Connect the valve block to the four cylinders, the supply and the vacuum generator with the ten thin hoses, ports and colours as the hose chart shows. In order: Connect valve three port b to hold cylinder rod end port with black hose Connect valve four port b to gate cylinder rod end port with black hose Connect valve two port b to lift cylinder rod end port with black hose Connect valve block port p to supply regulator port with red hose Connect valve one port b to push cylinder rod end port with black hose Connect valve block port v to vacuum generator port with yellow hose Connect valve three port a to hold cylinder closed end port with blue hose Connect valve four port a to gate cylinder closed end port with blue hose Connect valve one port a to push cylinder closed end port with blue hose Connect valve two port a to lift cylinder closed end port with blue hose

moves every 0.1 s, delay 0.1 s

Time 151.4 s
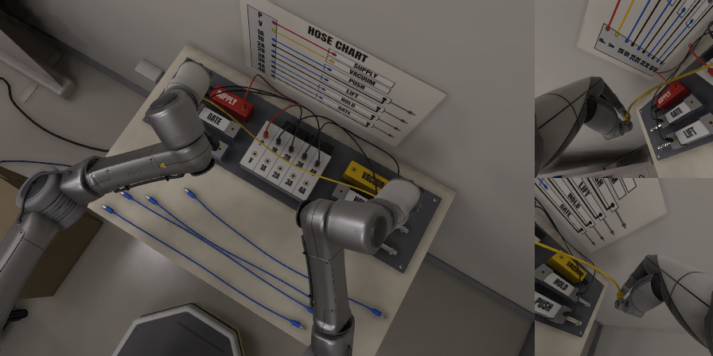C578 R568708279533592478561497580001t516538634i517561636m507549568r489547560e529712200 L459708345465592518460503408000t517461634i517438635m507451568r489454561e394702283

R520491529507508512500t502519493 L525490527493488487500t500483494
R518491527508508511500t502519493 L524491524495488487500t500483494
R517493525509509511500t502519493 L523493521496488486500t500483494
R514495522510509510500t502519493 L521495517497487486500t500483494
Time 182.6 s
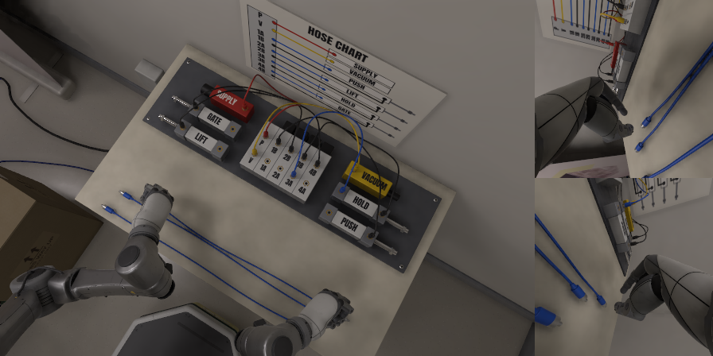C578 R544758223560575472551491586008t516533634i517568635m507547580r489543571e527751138 L425758294449575541445508417008t516466634i517432635m507453580r489457571e361758237

R503520498491501492500t500501500i500499500m500499500r500501500 L497520502504500511500t500499500i500501500m500501500
R501520499494500492500t500501500i500499500r500500501 L498520501504500509500t500496499i500505499m500500499r500500499
R499517499496500494500t500504499i500496499m500500499r500500499 L499518499503500506500t500501500i499500500m500499500r500500501
R498514499t499498501i499502501m500500501r500499501e499500500 L500514498502500503500t500497499i500503499m500499499r500500499
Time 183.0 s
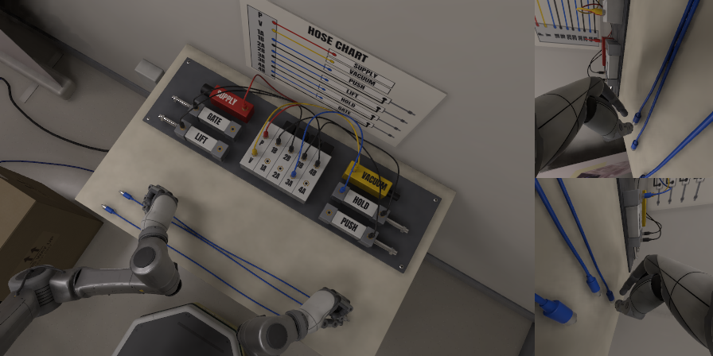C578 R546765222567565464551495586004t516536634i517565635m507547579r489544571e527751139 L424765296439566544445505417004t516464634i517435635m507454580r489457571e360758237

R499511499500500499500t500501500i500499500m500501500r500499500e500500499 L500510499t500502501i500498501m500500501r500500501
R500506499t499497501i499504501m500500502r500500501 L499506499
hold
Lt500497499i500505498m500500499r500500499
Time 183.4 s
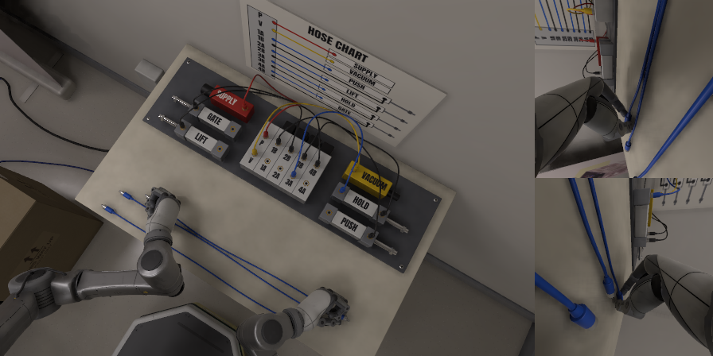C578 R546769222569562463551495586003t516537634i517565635m507547580r489543571e526751138 L424769295437563546445505417002t516462633i517434636m507453580r489457572e360758236

Lt500496499i501506498m500500496r500500497
Rt500499501i500499500 Lt500496499i501506498
R500502499t501503501i501495500 L500502500t500491498i501509498m500500497r500500497
R500501499 L500501500t501485495i502514495m500500497r500500497
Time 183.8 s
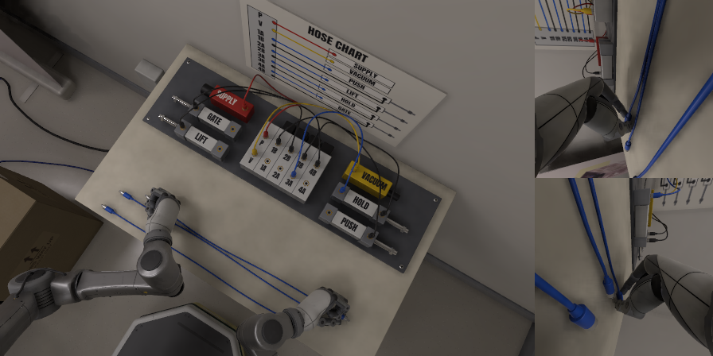C578 R546769222569562463551495586004t516536634i517566635m507547580r489544571e526751139 L424769295437563546445505417001t516462633i517437635m507453577r489457569e360758236

R500501499t501505500i501495500 Lt501485495m500500497r500500497
Rt500504499i500497499 Lt501483494m500500497r500500497
Rt501511496i501491496m500500497r500500498 Lt501484495m500500497r500499497
Rt502517494i503485494r500500497 Lt501484495m500500497r500499497
